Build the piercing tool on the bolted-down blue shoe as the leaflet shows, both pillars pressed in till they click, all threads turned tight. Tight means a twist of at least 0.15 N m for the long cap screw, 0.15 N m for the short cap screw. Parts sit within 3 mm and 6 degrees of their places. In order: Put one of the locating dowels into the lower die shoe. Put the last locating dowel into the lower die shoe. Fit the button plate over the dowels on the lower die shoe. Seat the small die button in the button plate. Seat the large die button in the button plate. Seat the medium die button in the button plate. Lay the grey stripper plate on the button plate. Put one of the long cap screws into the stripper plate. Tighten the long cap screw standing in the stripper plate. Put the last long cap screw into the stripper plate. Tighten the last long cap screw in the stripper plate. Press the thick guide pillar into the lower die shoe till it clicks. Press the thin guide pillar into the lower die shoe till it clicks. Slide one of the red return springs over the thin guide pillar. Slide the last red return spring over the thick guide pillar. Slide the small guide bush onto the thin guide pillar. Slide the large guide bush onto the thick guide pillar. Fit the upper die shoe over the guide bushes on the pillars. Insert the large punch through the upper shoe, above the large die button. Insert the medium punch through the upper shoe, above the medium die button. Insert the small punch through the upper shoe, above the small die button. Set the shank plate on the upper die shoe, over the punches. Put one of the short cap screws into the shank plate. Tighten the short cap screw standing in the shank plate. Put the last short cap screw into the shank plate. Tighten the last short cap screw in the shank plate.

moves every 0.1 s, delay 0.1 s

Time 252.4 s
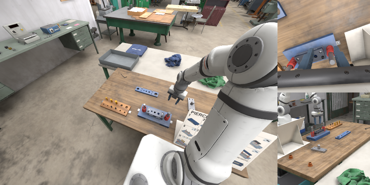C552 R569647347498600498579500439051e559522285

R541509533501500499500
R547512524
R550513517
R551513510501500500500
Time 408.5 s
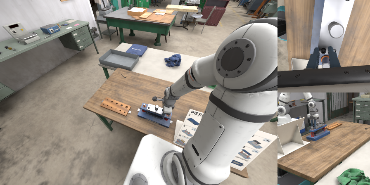C552 R549659325500600500492500600021e550520279

R500500500500440500500
R500500500500440501500
R500500500500440501500
R500500500500442500479
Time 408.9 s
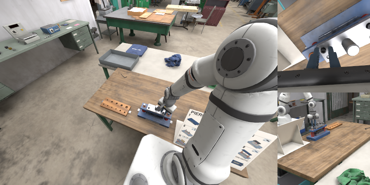C552 R549659325500600500418500557021e550520280

R500500500500460500500
R500500500500483500500
hold
R500500500500502500500
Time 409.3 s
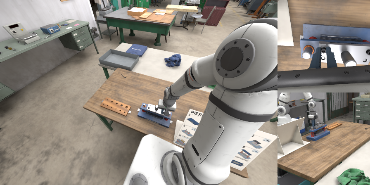C552 R549659326500600500403500523011e550520280

R500500500500521500500
R500500500500544500500
R500500500500556500500
R499500500500559499500
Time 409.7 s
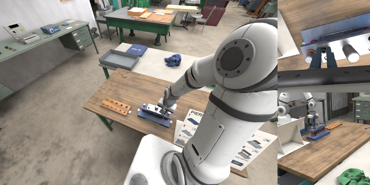C552 R549659325500600500428500570011e550520280

R499500500500560499500
R499500500500560499500
R499500501500560500500
R499500501500560500500
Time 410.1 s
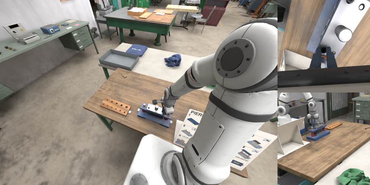C552 R549659325500600500508500600011e550520280

R499500501500560499500
R499500501500560499500
R499500501501560500500
R499500502501560500500
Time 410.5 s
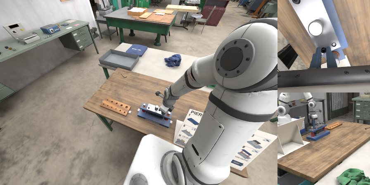C552 R549659325500600500583500556011e550520280

R500500502501560499500
R500500502500560499500
R500500502501560499500
R500500502501560499500
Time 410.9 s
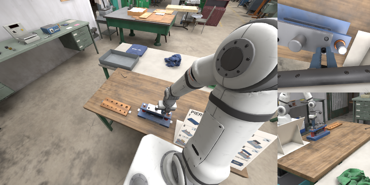C552 R549659325500600500596500471011e550520280

R500500502501559499500
R501500502500560499500
R501500502500560499500
R501500501500560499500
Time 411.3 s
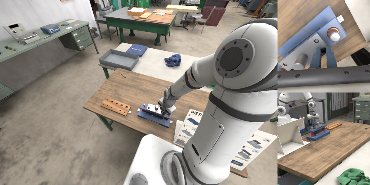C552 R549659325500600499539500408011e551520280

R501500501501560499500
R501500501501560499500
R501500501500560499500
R501500501500560499500
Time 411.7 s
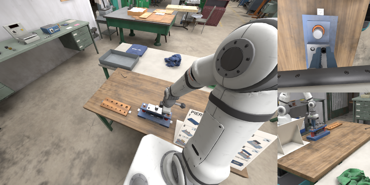C552 R549659325500600500453500412011e550520280

R501500500500560499500
R501500500500558499500
R501500500500540499500
hold
